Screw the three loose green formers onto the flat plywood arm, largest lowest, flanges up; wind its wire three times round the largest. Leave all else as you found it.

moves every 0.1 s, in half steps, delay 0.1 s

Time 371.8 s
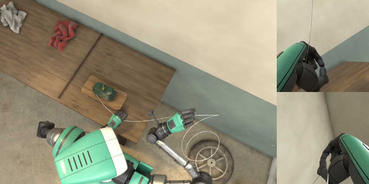C570 R572779332593504538503400502000t517540606i519550607m506545563r490543556l478542551e586828256 L496929365564550559464587466000t518461606i519445608m506457574r490460566l479461560e374903336

Lr500500501
hold
hold
hold
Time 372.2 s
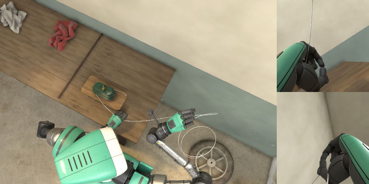C570 R572779332593504538503400502000t517540606i519550607m506545563r490543556l478542551e586828256 L496929365564550559464587466000t518461606i519445608m506457574r490460566l479461560e374903336

Lr500501500
hold
hold
hold
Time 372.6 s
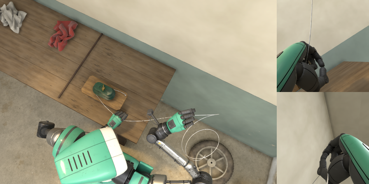C570 R572779332593504538503400502000t517540606i519550607m506545563r490543556l478542551e586828256 L496929365564550559464587466000t518461606i519445608m506457574r490460566l479461560e374903336

hold
hold
hold
hold
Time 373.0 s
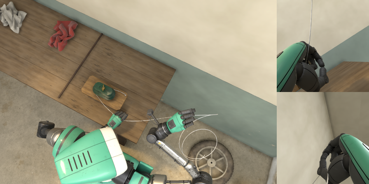C570 R572779332593504538503400502000t517540606i519550607m506545563r490543556l478542551e586828256 L496929365564550559464587466000t518461606i519445608m506457574r490460566l479461560e374903336

Lr500499500
hold
hold
hold
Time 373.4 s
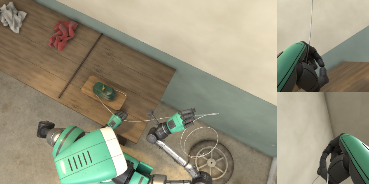C570 R572779332593504538503400502000t517540606i519550607m506545563r490543556l478542551e586828256 L496929365564550559464587466000t518461606i519445608m506457574r490459566l479461560e374903336

hold
hold
hold
Lr500501500
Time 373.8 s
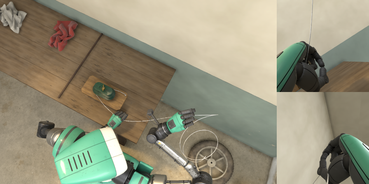C570 R572779332593504538503400502000t517540606i519550607m506545563r490543556l478542551e586828256 L496929365564550559464587466000t518461606i519445608m506457574r490459566l479461560e374903336

hold
hold
hold
hold
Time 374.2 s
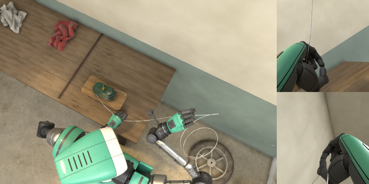C570 R572779332593504538503400502000t517540606i519550607m506545563r490543556l478542551e586828256 L496929365564550559464587466000t518461606i519445608m506457574r490460566l479461560e374903336

hold
hold
hold
hold
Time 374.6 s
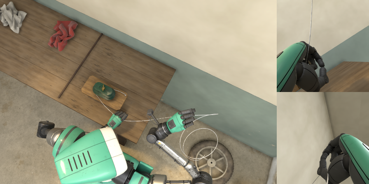C570 R572779332593504538503400502000t517540606i519550607m506545563r490543556l478542551e586828256 L496929365564550559464587466000t518461606i519445608m506457574r490460566l479461560e374903336

Lr500499500
hold
hold
hold
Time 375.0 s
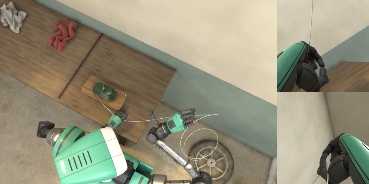C570 R572779332593504538503400502000t517540606i519550607m506545563r490543556l478542551e586828256 L496929365564550559464587466000t518461606i519445608m506457574r490459566l479461560e374903336

hold
hold
Lr499501500
hold
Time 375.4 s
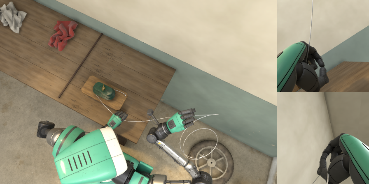C570 R572779332593504538503400502000t517540606i519550607m506545563r490543556l478542551e586828256 L496929365564550559464587466000t518461606i519445608m506457574r490459566l479461560e374903336

hold
hold
hold
hold
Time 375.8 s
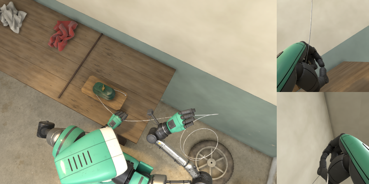C570 R572779332593504538503400502000t517540606i519550607m506545563r490543556l478542551e586828256 L496929365564550559464587466000t518461606i519445608m506457574r489460566l479461560e374903336

Lr501500500
hold
hold
hold
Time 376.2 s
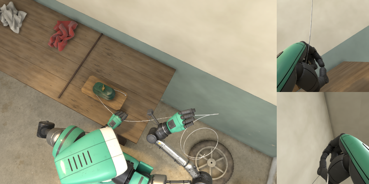C570 R572779332593504538503400502000t517540606i519550607m506545563r490543556l478542551e586828256 L496929365564550559464587466000t518461606i519445608m506457574r490460566l479461560e374903336

hold
hold
hold
hold
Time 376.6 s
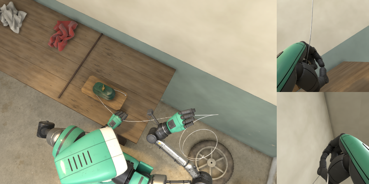C570 R572779332593504538503400502000t517540606i519550607m506545563r490543556l478542551e586828256 L496929365564550559464587466000t518461606i519445608m506457574r490460566l479461560e374903336

hold
hold
hold
hold
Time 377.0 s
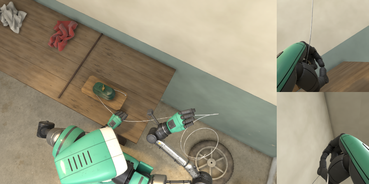C570 R572779332593504538503400502000t517540606i519550607m506545563r490543556l478542551e586828256 L496929365564550559464587466000t518461606i519445608m506457574r490460566l479461560e374903336

hold
Lr499500500
hold
hold
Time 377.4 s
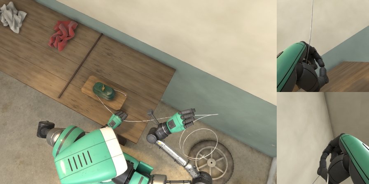C570 R572779332593504538503400502000t517540606i519550607m506545563r490543556l478542551e586828256 L496929365564550559464587466000t518461606i519445608m506457574r490460566l479461560e374903336

hold
hold
hold
Lr500499500
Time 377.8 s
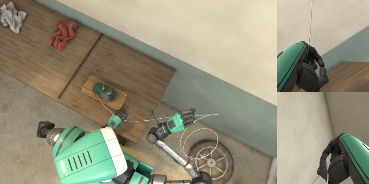C570 R572779332593504538503400502000t517540606i519550607m506545563r490543556l478542551e586828256 L496929365564550559464587466000t518461606i519445608m506457574r489460566l479461560e374903336

hold
Lr501500501
Lr501500500
hold
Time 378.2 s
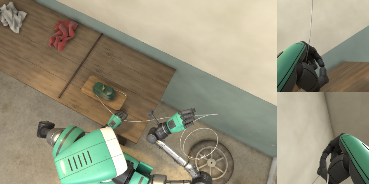C570 R572779332593504538503400502000t517540606i519550607m506545563r490543556l478542551e586828256 L496929365564550559464587466000t518461606i519445608m506457574r490459566l479461560e374903336

hold
hold
Lr499501500
hold
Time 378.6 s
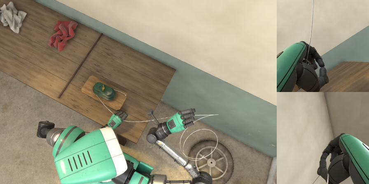C570 R572779332593504538503400502000t517540606i519550607m506545563r490543556l478542551e586828256 L496929365564550559464587466000t518461606i519445608m506457574r490459566l479461560e374903336

hold
hold
hold
hold
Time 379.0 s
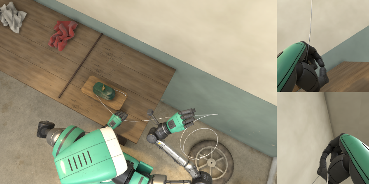C570 R572779332593504538503400502000t517540606i519550607m506545563r490543556l478542551e586828256 L496929365564550559464587466000t518461606i519445608m506457574r490460566l479461560e374903336

hold
hold
hold
Lr501500500
